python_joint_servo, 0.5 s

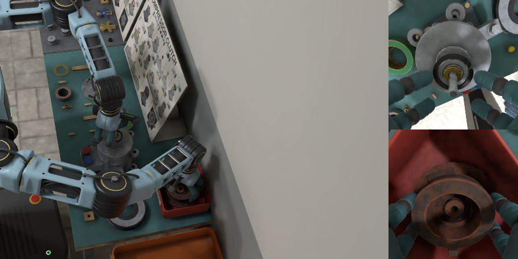R joints 85 37 -106 66 -86 71 79, 572 -270 33, -1 0 -100, -64 77 0, 79, tips 19 -48 131, 19 48 131, -19 48 131, -19 -48 132. L joints 94 -1 -93 87 -86 87 -37, 386 -102 166, 0 0 -100, -57 -82 0, 40, tips 19 28 113, 19 -28 112, -19 -28 113, -19 29 113. Torso joints 696. Base. Camera 135 -960 1553, 30 48 -82, 93 -35 13
right.servo_j([1.475, 0.648, -1.847, 1.145, -1.502, 1.238, 1.375])
right.gripper.move(0.079)
right.move_thumb(0.019, -0.048, 0.131)
right.move_index(0.019, 0.048, 0.131)
right.move_middle(-0.019, 0.048, 0.131)
right.move_ring(-0.019, -0.048, 0.132)
left.servo_j([1.645, -0.021, -1.630, 1.517, -1.494, 1.514, -0.645])
left.gripper.move(0.040)
left.move_thumb(0.019, 0.028, 0.113)
left.move_index(0.019, -0.028, 0.112)
left.move_middle(-0.019, -0.028, 0.113)
left.move_ring(-0.019, 0.029, 0.113)
torso.move(0.696)
base.move(0.000, 0.000, 0.000)

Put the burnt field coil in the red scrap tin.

right.servo_j([1.481, 0.653, -1.846, 1.159, -1.505, 1.241, 1.384])
right.gripper.move(0.065)
right.move_thumb(0.018, -0.009, 0.124)
right.move_index(0.020, -0.008, 0.115)
right.move_middle(-0.018, -0.007, 0.116)
right.move_ring(-0.018, 0.007, 0.117)
left.servo_j([1.646, -0.015, -1.630, 1.528, -1.494, 1.513, -0.640])
left.move_thumb(0.019, 0.029, 0.113)
left.move_middle(-0.019, -0.029, 0.113)
left.move_ring(-0.019, 0.029, 0.112)
